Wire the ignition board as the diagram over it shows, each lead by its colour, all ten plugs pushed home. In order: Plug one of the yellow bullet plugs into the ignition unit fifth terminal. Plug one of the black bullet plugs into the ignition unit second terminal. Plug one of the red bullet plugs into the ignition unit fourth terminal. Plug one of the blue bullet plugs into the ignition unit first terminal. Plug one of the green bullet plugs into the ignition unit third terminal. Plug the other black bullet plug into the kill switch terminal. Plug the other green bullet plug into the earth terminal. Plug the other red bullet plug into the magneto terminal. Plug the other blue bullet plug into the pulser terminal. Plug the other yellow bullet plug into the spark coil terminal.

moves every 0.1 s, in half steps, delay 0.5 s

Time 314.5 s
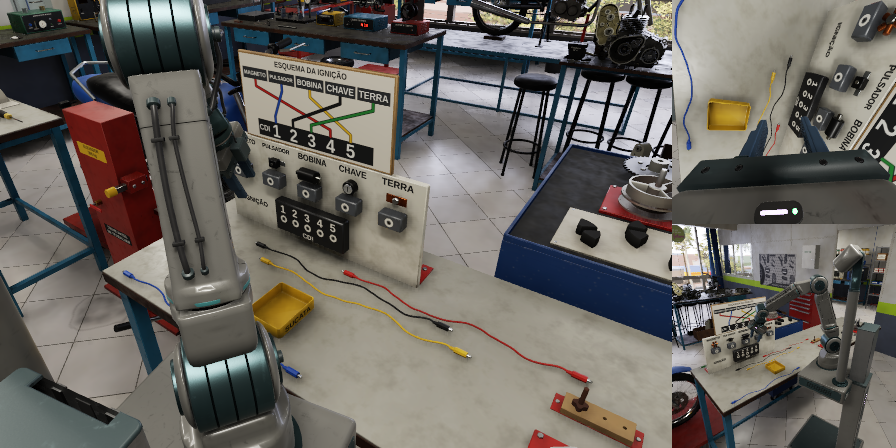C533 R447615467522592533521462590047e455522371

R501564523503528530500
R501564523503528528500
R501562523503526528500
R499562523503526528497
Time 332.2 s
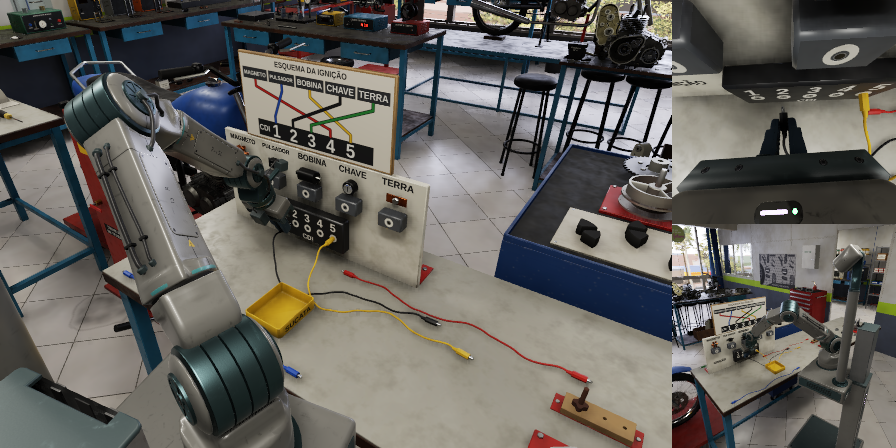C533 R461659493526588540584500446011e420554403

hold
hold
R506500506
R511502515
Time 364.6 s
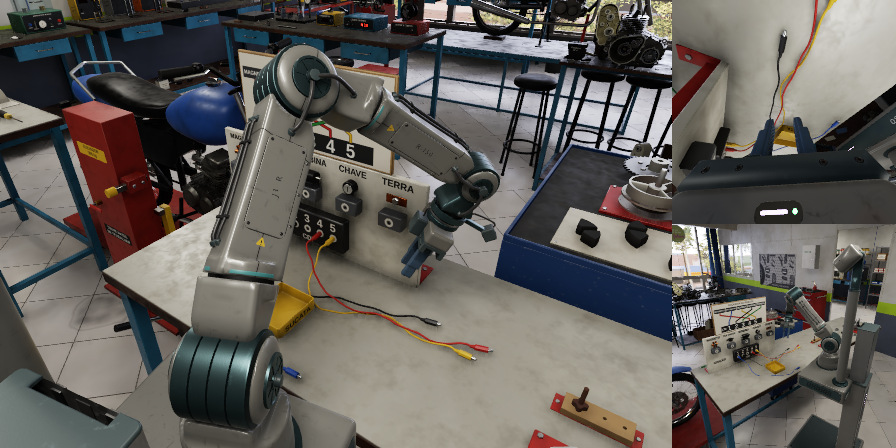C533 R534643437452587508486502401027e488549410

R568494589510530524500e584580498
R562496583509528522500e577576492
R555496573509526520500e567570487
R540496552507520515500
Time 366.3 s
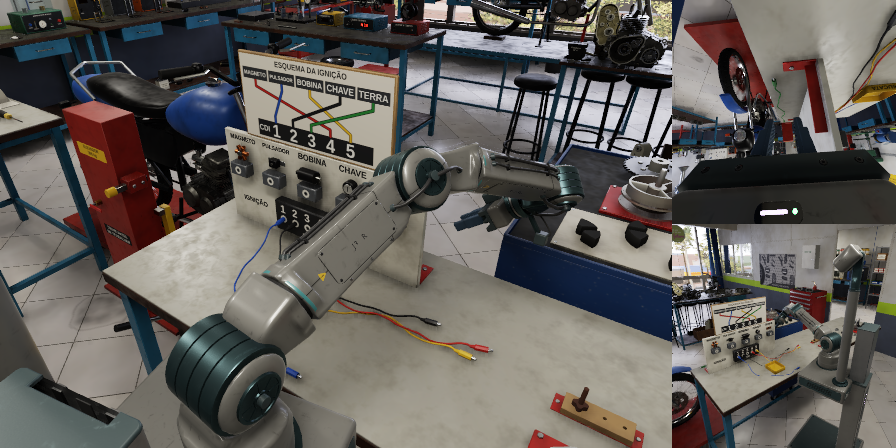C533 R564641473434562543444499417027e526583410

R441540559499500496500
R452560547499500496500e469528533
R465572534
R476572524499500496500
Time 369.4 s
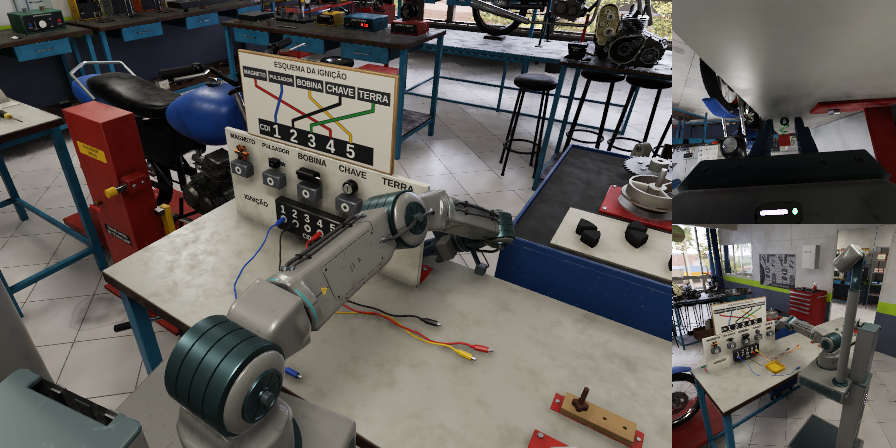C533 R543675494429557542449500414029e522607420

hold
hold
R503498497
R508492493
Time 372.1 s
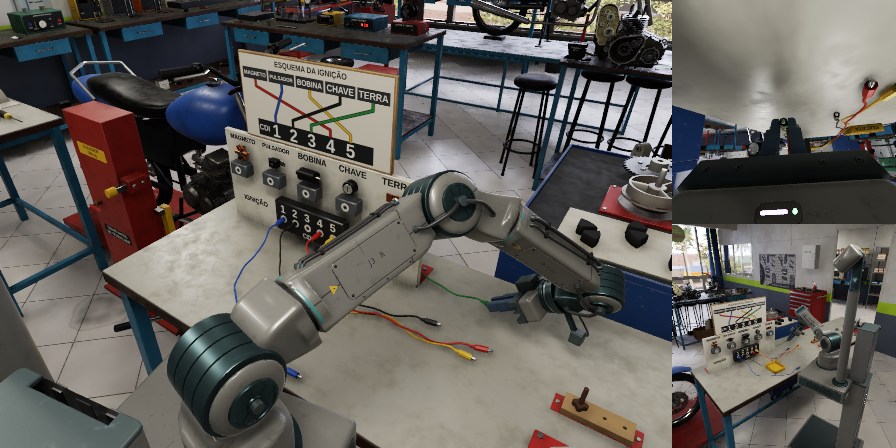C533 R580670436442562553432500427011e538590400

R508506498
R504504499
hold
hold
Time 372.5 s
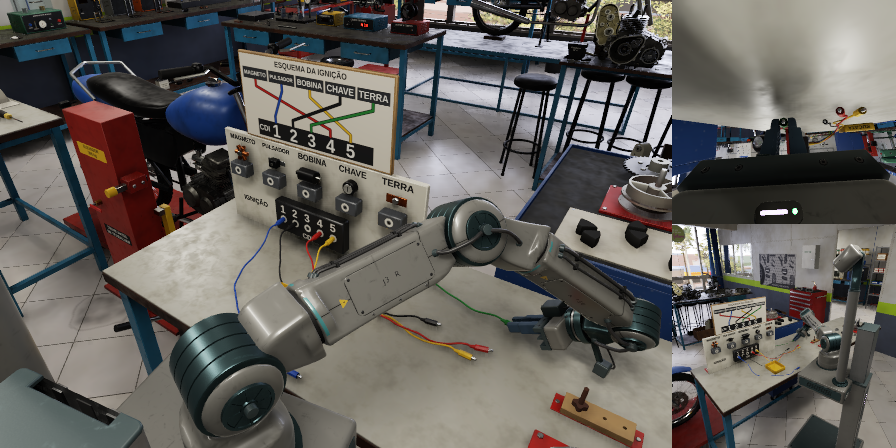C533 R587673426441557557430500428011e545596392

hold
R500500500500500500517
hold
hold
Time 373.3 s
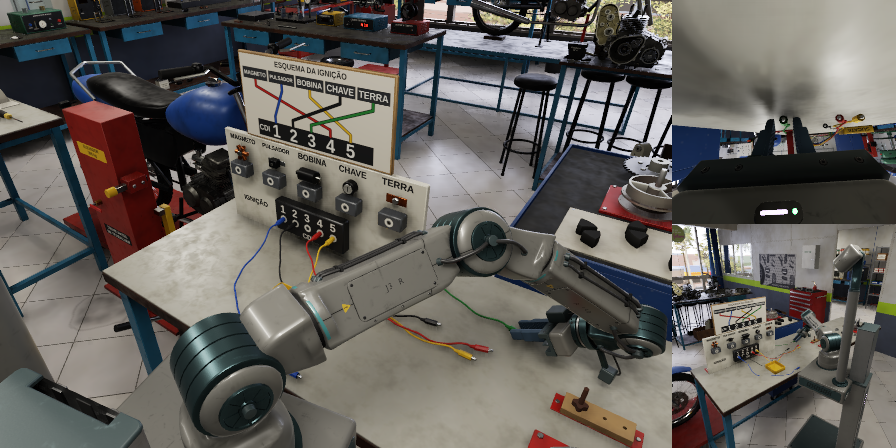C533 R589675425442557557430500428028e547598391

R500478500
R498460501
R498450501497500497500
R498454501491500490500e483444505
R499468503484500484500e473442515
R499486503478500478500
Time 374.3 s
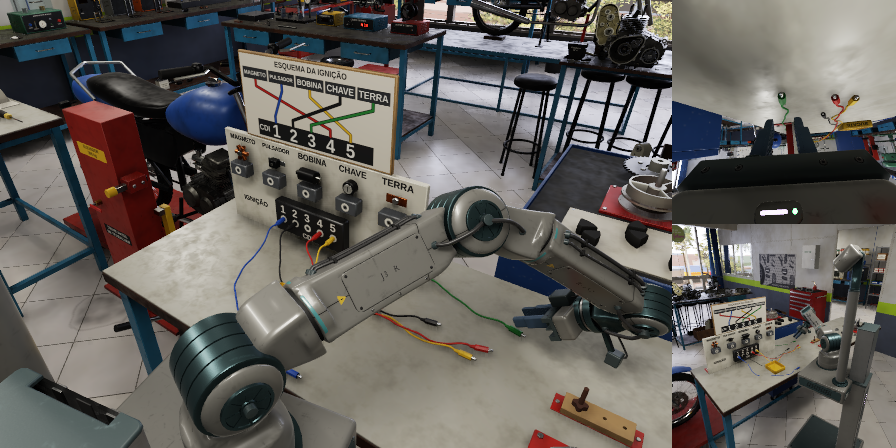C533 R588665425444562555430500429028e544590391

R500500500471500469500
R500498500471500469500
R500498500470500472500
R500498500470500472500e434494549
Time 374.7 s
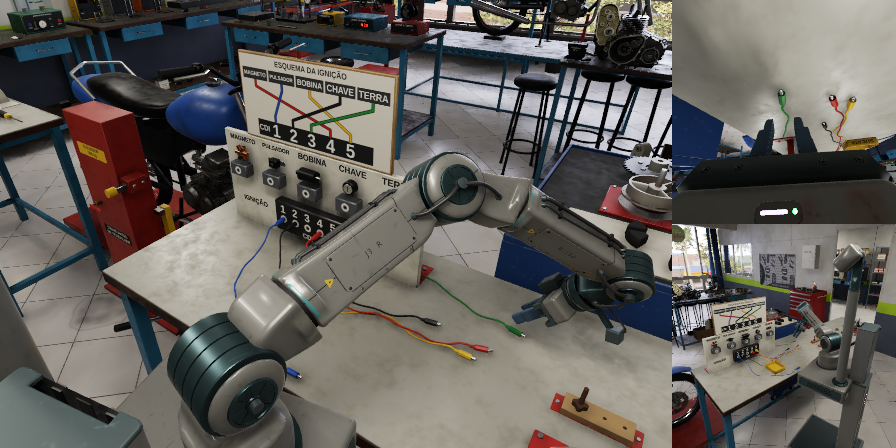C533 R588665425457580542430500429028e536580398

R500498500469500470500
R500498500471500469500
R500496500472500471500
R502496499472500471500
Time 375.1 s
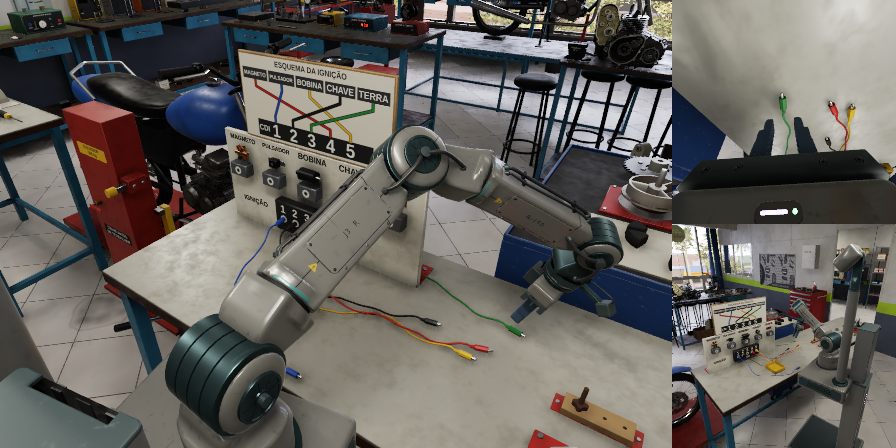C533 R588665425475594525430500429028e524574407

R500494500470500472500
R500494500469500470500
R500492500471500469500e434542544
R500492500472500471500
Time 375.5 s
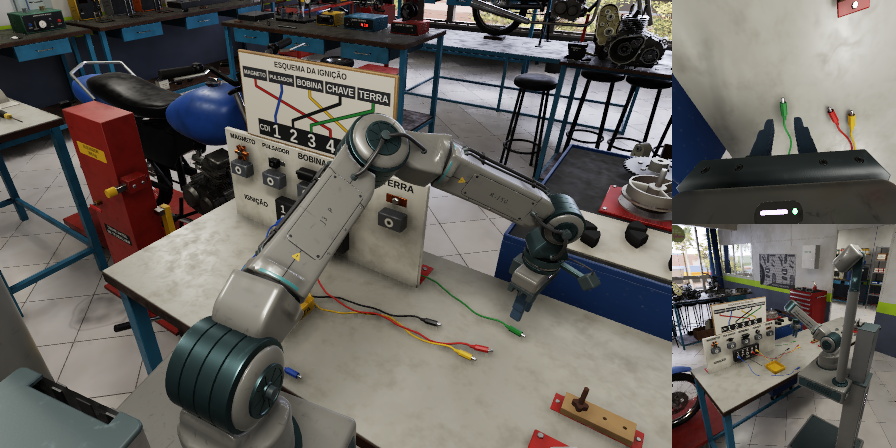C533 R588664425495600505429500429028e511573417

R498492501473500475500
R500494500479500480500
R500496500487500485500
hold
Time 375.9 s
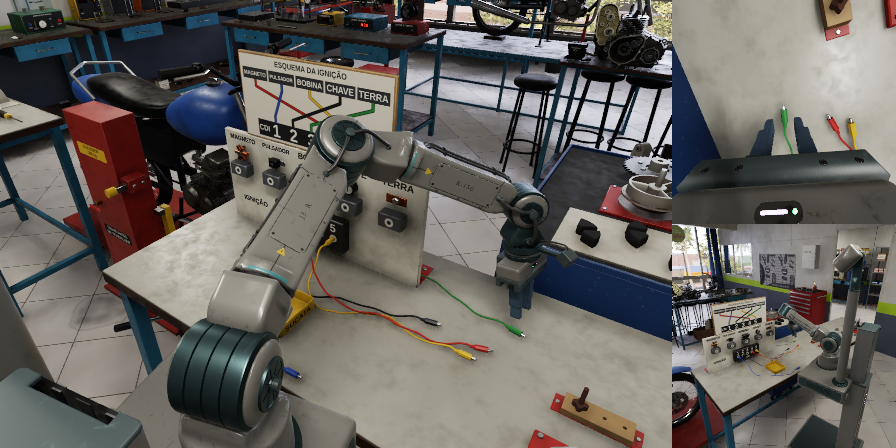C533 R588663425516598485429500429028e498577425

R500498500
R500500500500500500500
hold
hold
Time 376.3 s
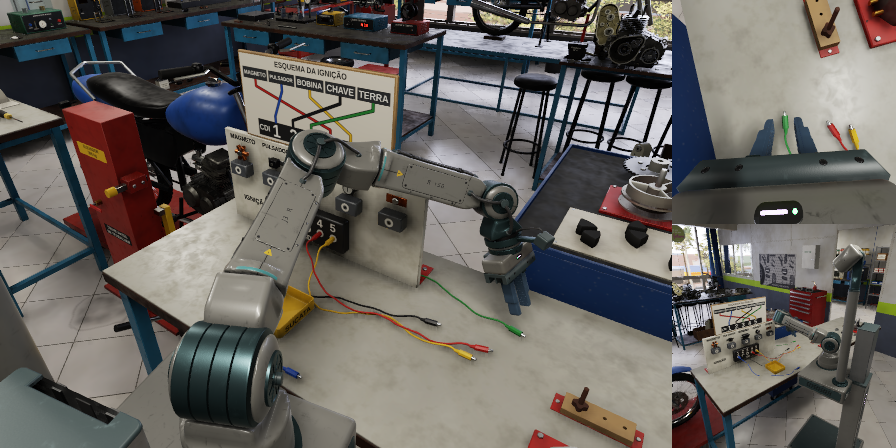C533 R588662425531590469429500429028e487586432

R500500500
R500502500
R500512500
R499524503
R497540503498502501500
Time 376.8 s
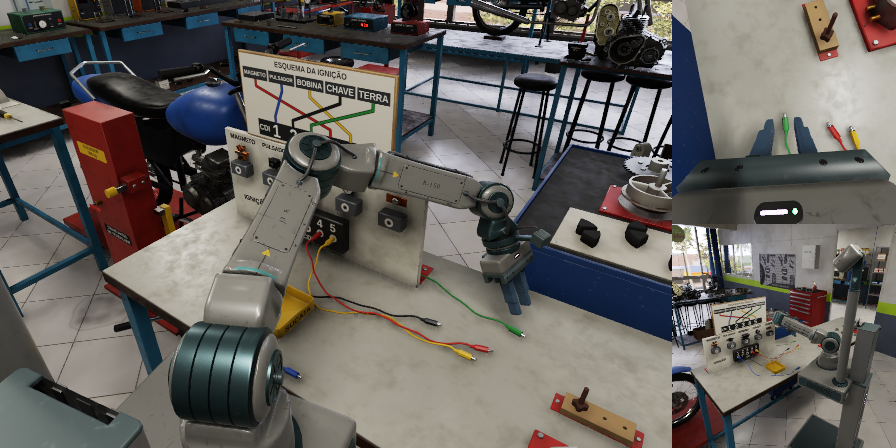C533 R588662425533589468429501429028e485587433

R496550506
R497550503
R498542501
R500530500
R500524500
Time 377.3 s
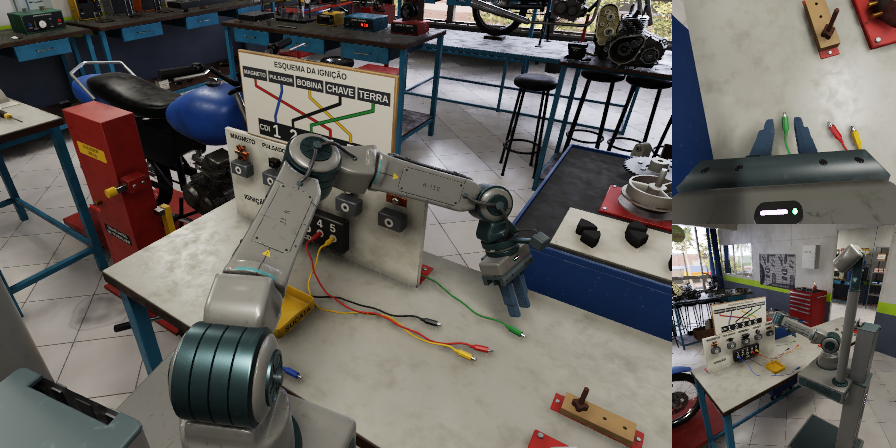C533 R588664426533589468429500429028e485588433

R498516501
R500510500
R500502500
hold
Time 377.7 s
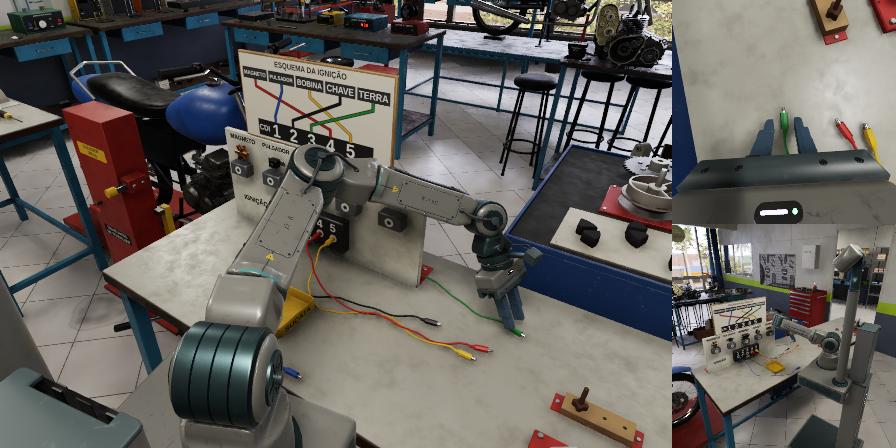C533 R587674426532589467429500430028e486594434

hold
R500500500
hold
hold
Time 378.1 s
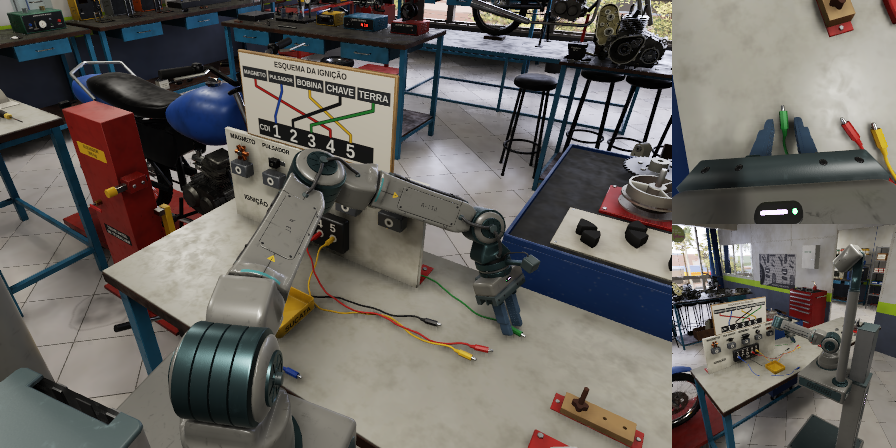C533 R587677426532589467429500430028e487596434

R500504500e499510503
R500506500
R500500500
hold
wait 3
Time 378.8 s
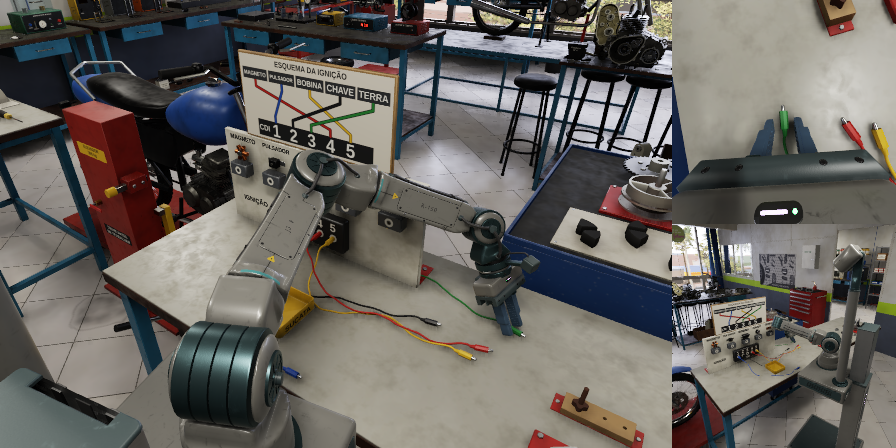C533 R587677426532589467429500430028e486597435

hold
R500500500500500500472
hold
hold
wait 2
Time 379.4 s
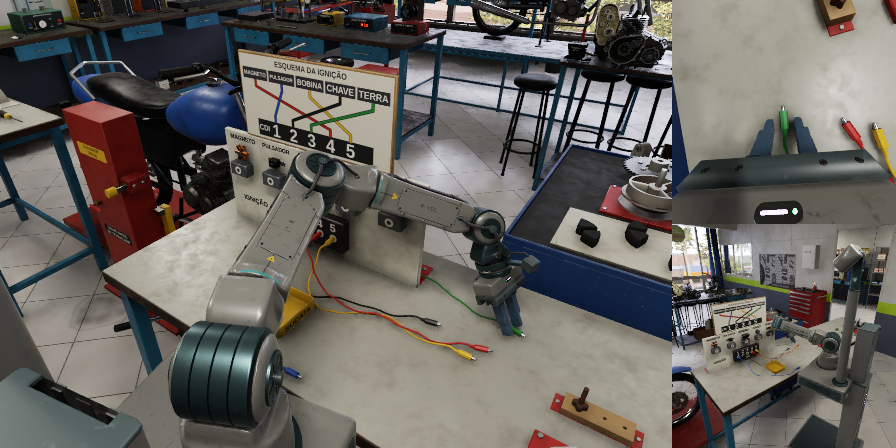C533 R587677426532589467429500430028e486596435

hold
R500492500
R500482500
R502462499500498500500
R502444499500496500500
R508420499500492500500
R515404501500490500500
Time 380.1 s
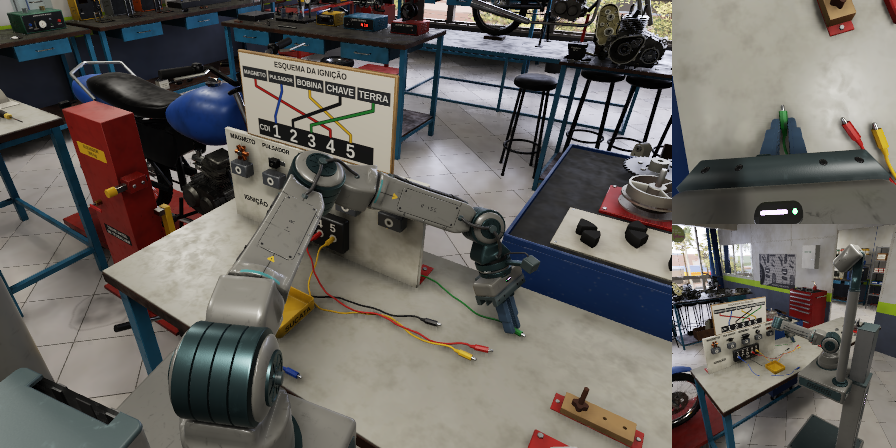C533 R587677426532589467429500430011e486596435

R526394502498488501500
R534390502498486501500
R540390502500484500500
R544390501500482500500
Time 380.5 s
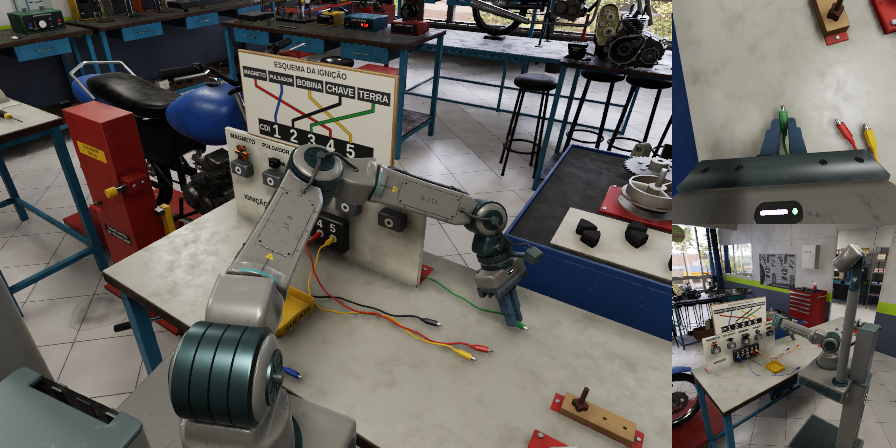C533 R587671426533589467430500429011e486592434

R545390502500482500500e528454470
R545390502500482500500e532460469
R545390502500482500500e533462466
R544390501500482500500e539462464
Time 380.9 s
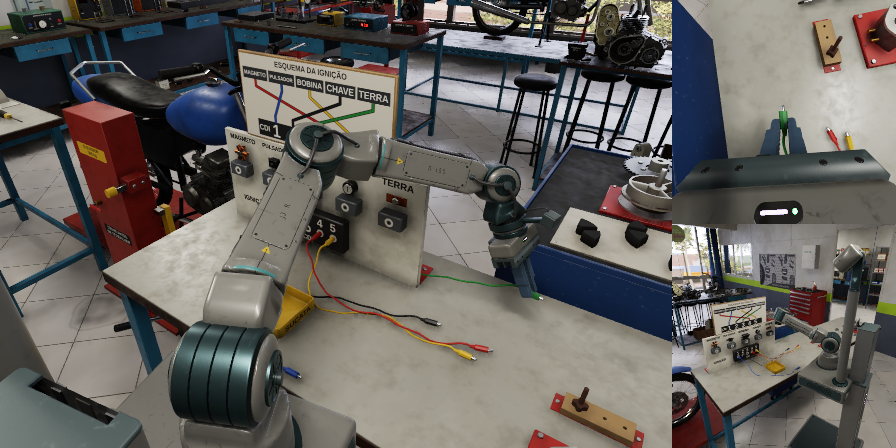C533 R592650427535589470436499423011e487580430

R545390502500482500500e544464461
R542392501500482500500e547468458
R536396493500482500500e543470457
R527400481500482500500
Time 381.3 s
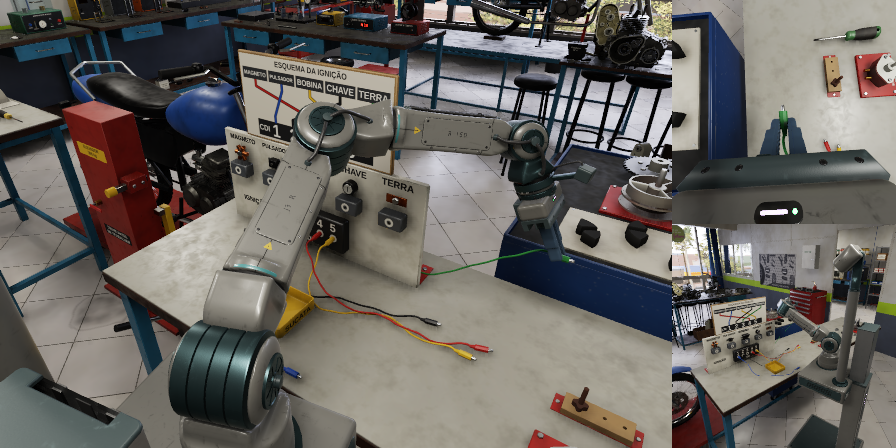C533 R602625427539589475447499415011e494568422

R515406462502482499500
R506410446502484499500
R497412432500484500500
R491416427498484501500
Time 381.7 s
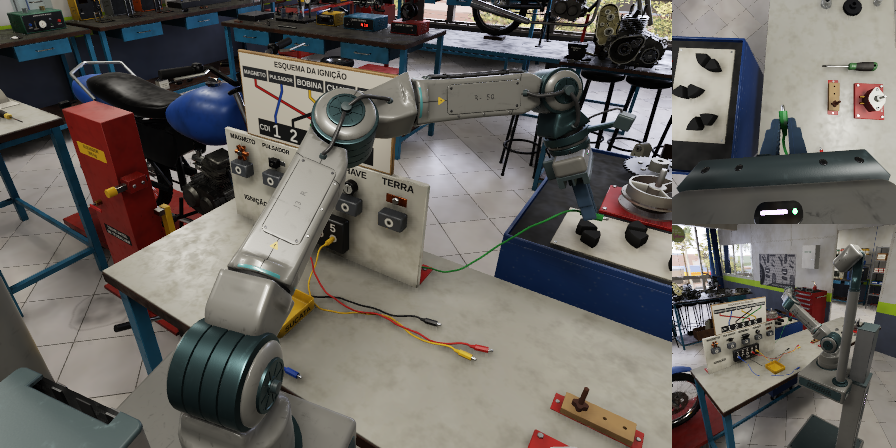C533 R610603427542589480459499409011e503562414

R486422429500482500500
R479424433500482500500e476452459
R460434448500484500500
R442450462498484501500
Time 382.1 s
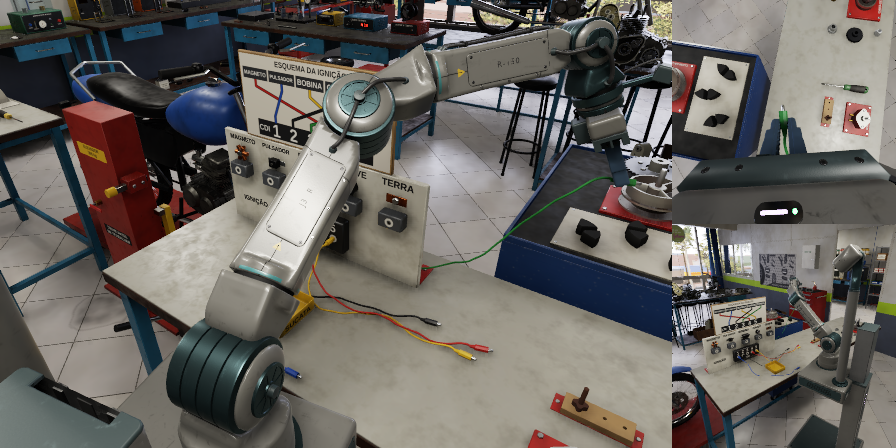C533 R613586421544589485469500405011e505555407

R416466481500484500500
R397476493500482500500
R387482501500482500500
R385486503499484503500e387458454
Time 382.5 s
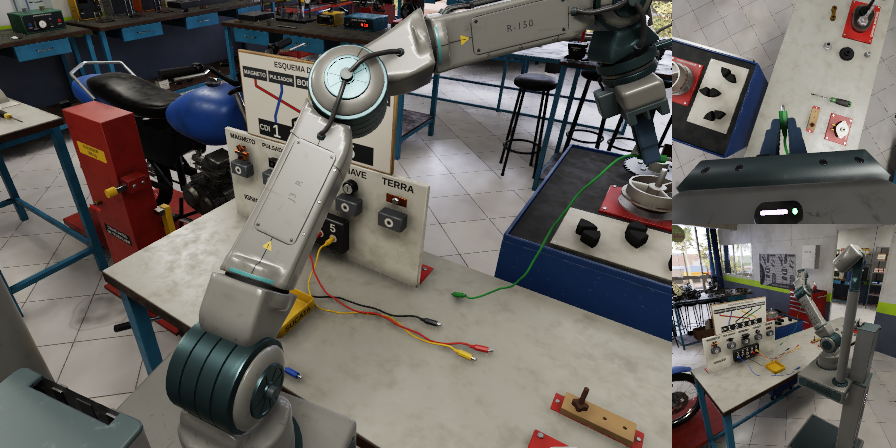C533 R610568405546589491482500402011e499541396

R389488500499484503500e392478471
R389488502499484503500e394488477
R388488504500484500500e393496475
R387488507500484500500
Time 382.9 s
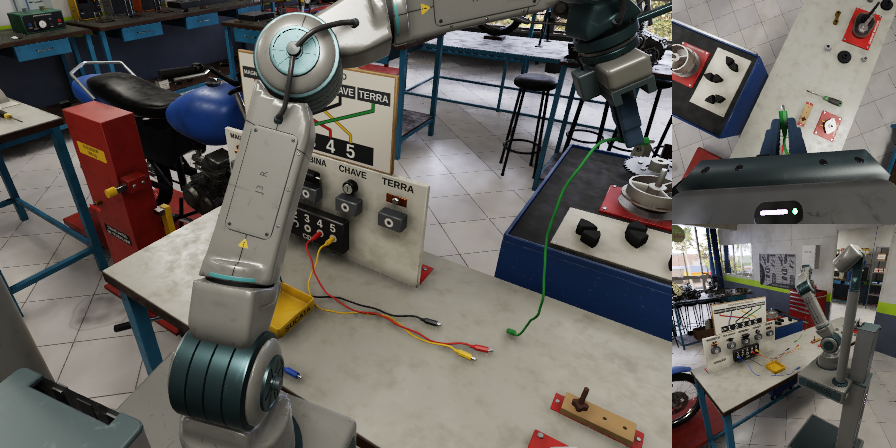C533 R595562401547588496492500400011e484533391

R391500514500484500500e402508475
R399516526499482503500
R412540541499482503500
R424556552500482500500
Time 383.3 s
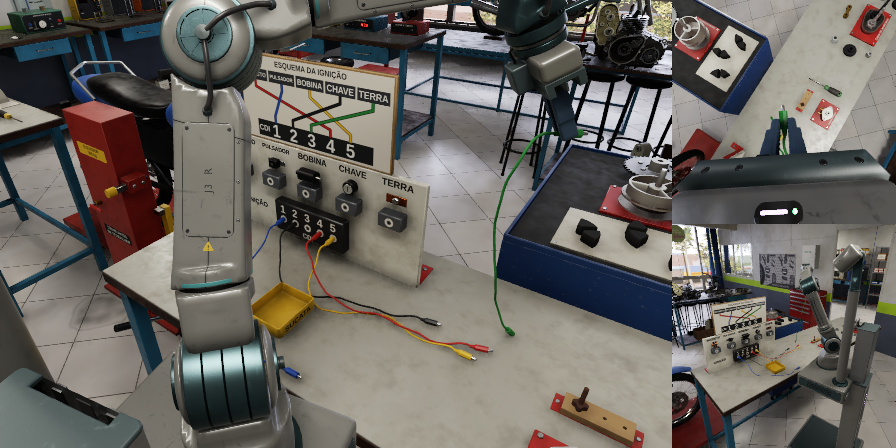C533 R570559402546589502506500400011e456526382

R431568560500484500500
R432572562500484500500
R434574563500482500500
R434576563500482500500
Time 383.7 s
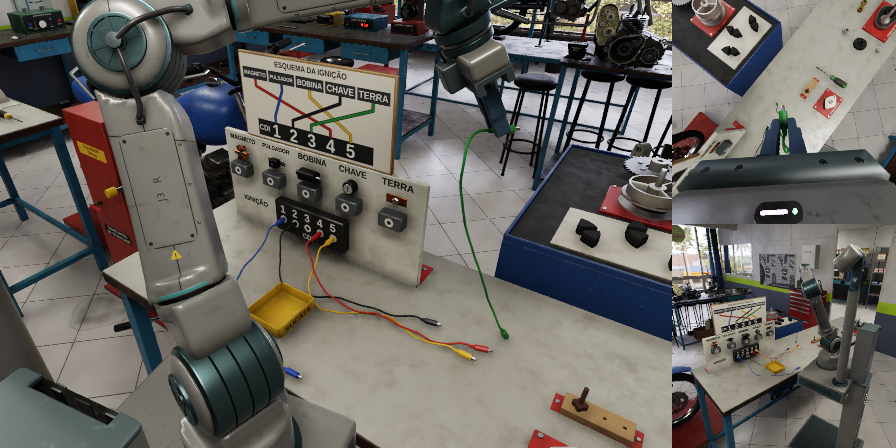C533 R551560404546589507516500401011e442528378

R433576561501482502500
R433576561501482502500
R434574563500482500500
R434574563500482500500
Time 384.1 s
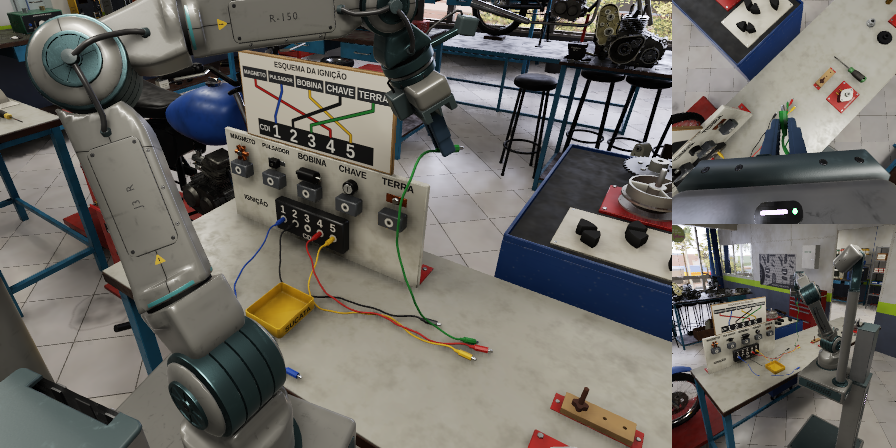C533 R537572415545589512528499404011e429533379

R434574563500482500500
R433576561502482499500
R433576561502482499500
R433576561500482500500
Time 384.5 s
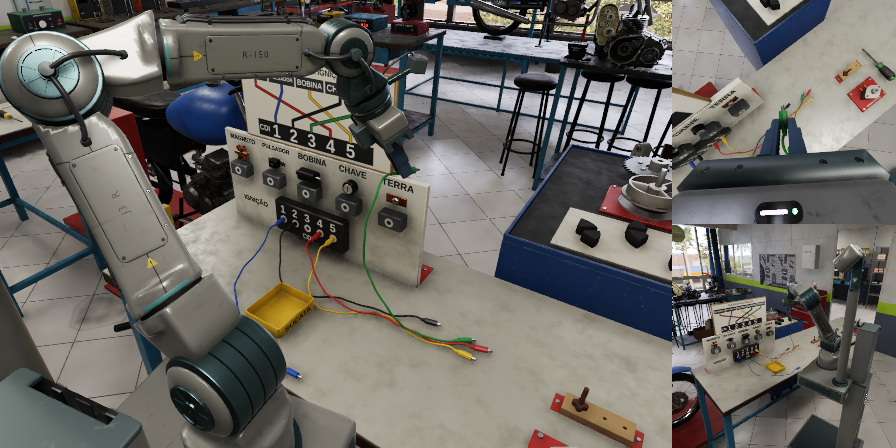C533 R521590429542589519541499409011e418538378

R434574563501482502500
R434574563501482502500
R433574561501482502500
R433574561500482500500
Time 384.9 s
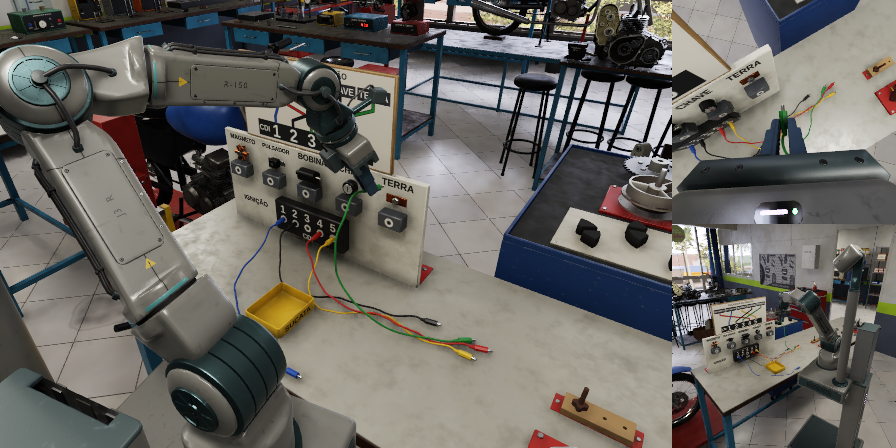C533 R508605442540589524552499415011e413541378

R433574561500482500500e486526530
R433574561500482500500e488530533
R433576561500482500500e490532535
R436574562503482501500e493534536
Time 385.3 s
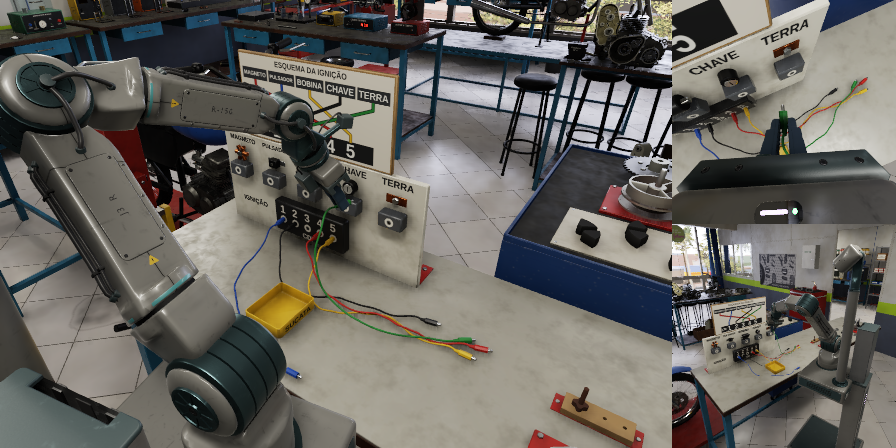C533 R496619453537589528561500421011e412543380

R439572559503482501500
R445568558501484502500
R461560550500486500500
R481552546500488500500
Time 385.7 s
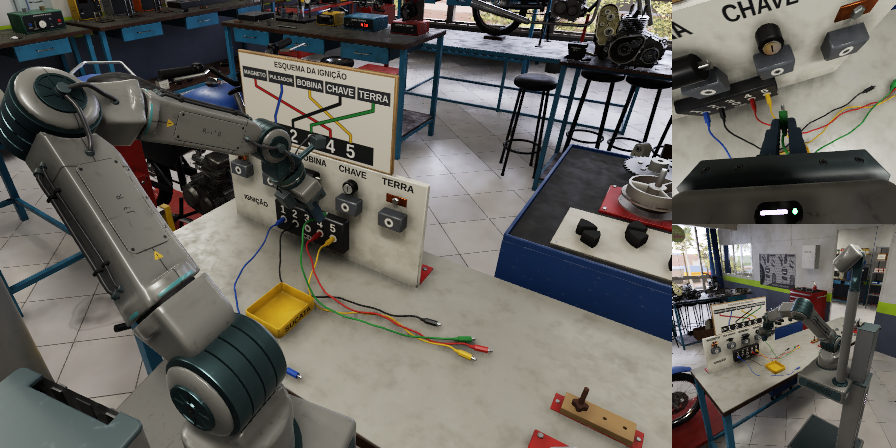C533 R482634466533589532570499429011e409548386

R499540536500490500500
R509530529501494502500
R510520518500496500500
R507512510
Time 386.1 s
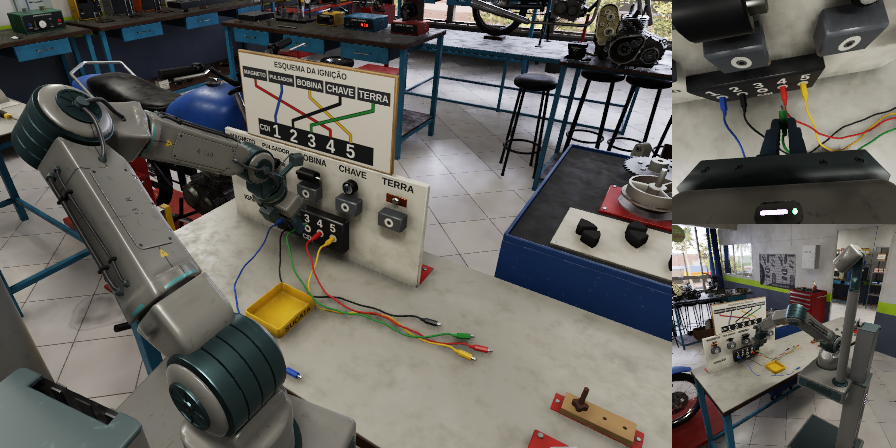C533 R470649478529589536578500438011e408556394

R504506505
hold
hold
hold
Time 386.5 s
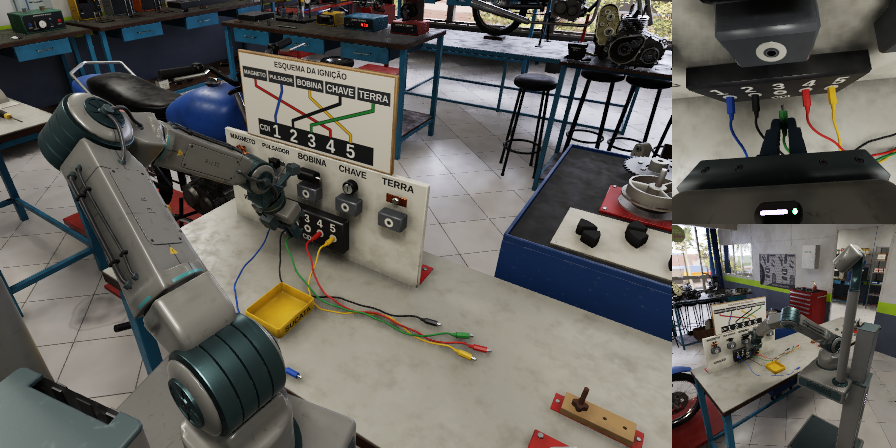C533 R469659486526589538582500443011e412561402

hold
R503500503
R509500514
R513500521
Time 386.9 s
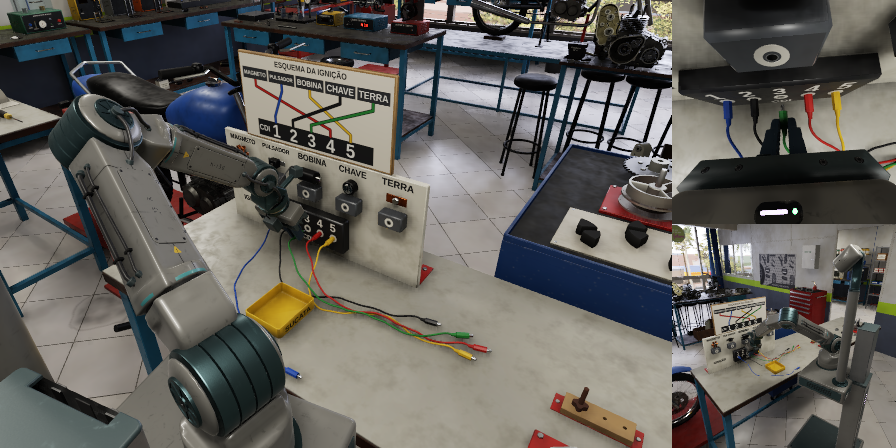C533 R469660487527589538583499444011e412561403

R517500526
R517500526
R516500524
R516500522
hold
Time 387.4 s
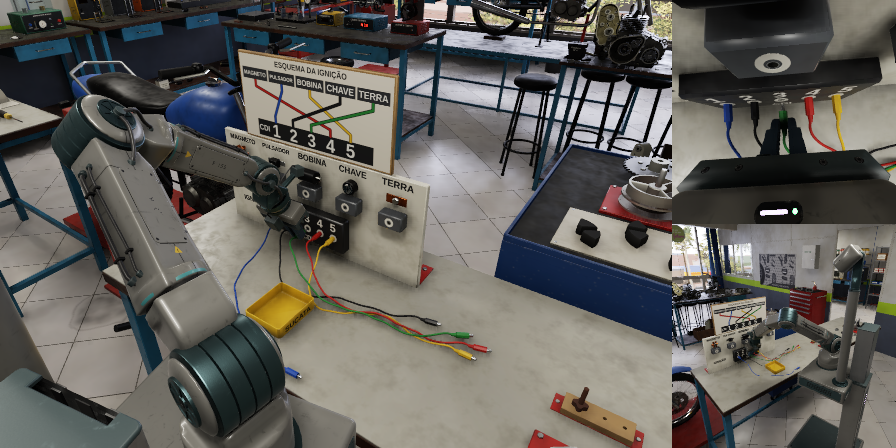C533 R470660489526589538583499444011e413562404

hold
R511500515
R512500517
R514500519
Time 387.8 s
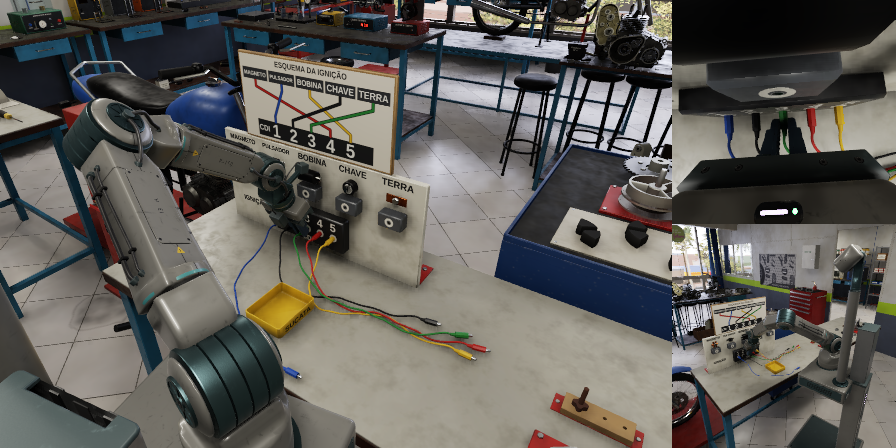C533 R472660492526590536583499444011e415564408

R514500519506500498500
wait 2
R507500510
R503500503
R499500498
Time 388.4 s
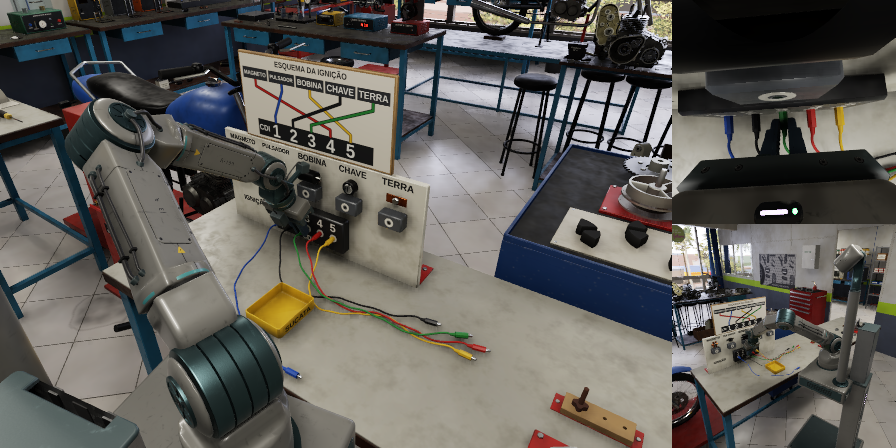C533 R472660492525590536583499444011e415564408

R499500496
hold
R499498496
hold
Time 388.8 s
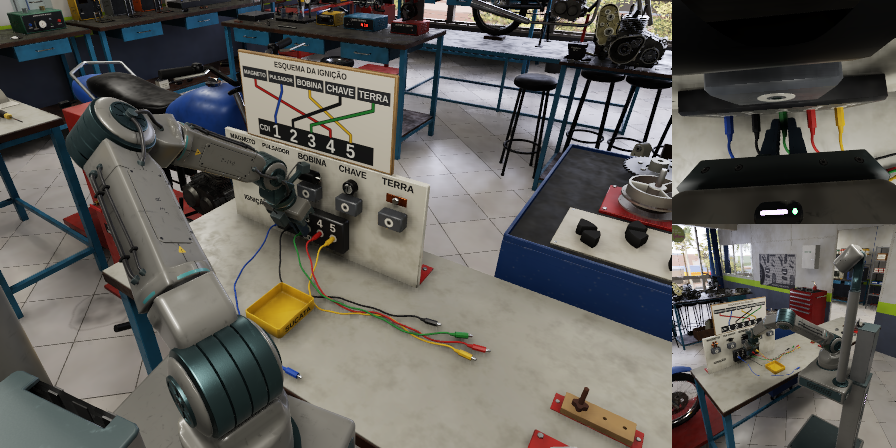C533 R472660492525589537583500444011e415563408

hold
R499498496500500500513
R499498498
hold
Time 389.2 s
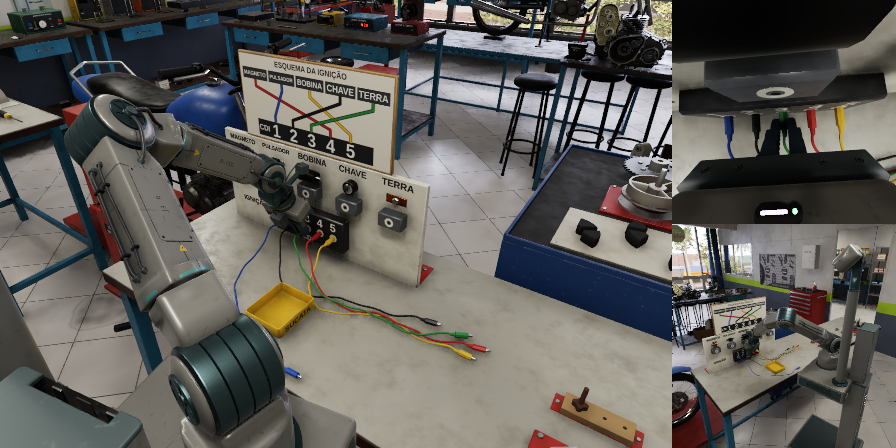C533 R472660492526589538583500444011e415563407

R503500501
hold
hold
hold
hold
